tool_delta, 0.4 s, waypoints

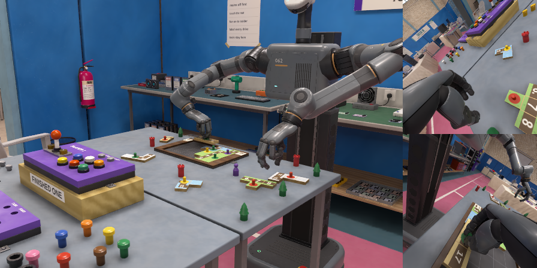R 19 453 1728, 17 98 4, 76 -11 -65, 0, tips 16 40 123, 24 57 126, 6 46 121, -14 43 56. L 224 391 1152, -1 100 0, 86 1 51, 35, tips 17 -21 123, 26 -73 125, 6 -72 125, -13 -40 66. Base. Camera 511, 0 25 97, 100 0 0

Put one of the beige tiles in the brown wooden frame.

R497499508499510498500t505521491i498479491m500496497r500500500 L500500500500500500499t500500500i500500500m500500500r500500499 B500500500
